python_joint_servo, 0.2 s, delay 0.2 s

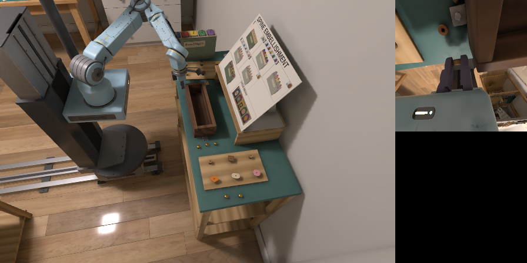R joints -55 72 -87 124 -74 -87 -51, 489 5 840, 10 -5 -99, 14 -99 7, 14. Torso joints 457. Base. Camera 459 -832 1670, 8 55 -83, 99 -9 4
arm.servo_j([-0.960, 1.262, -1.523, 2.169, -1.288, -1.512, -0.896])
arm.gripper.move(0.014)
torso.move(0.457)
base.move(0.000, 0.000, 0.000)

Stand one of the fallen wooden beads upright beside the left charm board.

arm.servo_j([-0.946, 1.273, -1.465, 1.966, -1.492, -1.658, -0.717])
arm.gripper.move(0.010)
